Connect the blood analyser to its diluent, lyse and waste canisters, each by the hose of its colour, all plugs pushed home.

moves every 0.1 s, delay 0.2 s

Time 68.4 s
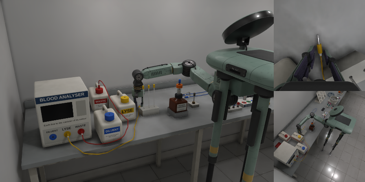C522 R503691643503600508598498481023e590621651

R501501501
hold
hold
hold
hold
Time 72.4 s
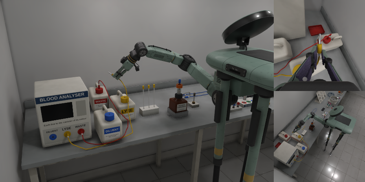C522 R467625620436574519500475597012e585609643

R502497498500500500500 B456479498
B450476498
B452477498
B461481499
B476489499
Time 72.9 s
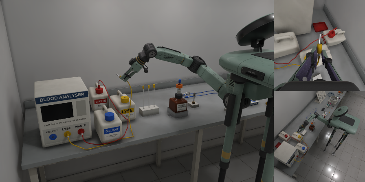C522 R485624606436574520501475597012e602609628

hold
hold
hold
hold
hold
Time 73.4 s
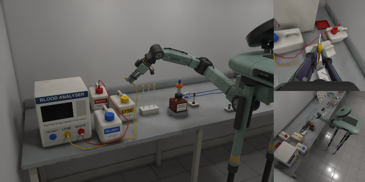C522 R489625602436574520501475597012e607610623

R500500500
hold
hold
R500499500502497496500e492504497
R500499500505494491500e484505492
R499498500512492487500e478498484
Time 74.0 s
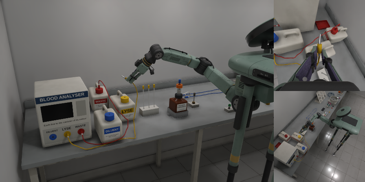C522 R490624602437575520499474597012e606610623

R498497500519491485500e476495479
R498496499524490485500
R498497500527489486500e480491478
R498496500529489486500e482493479
R498498499528489486500
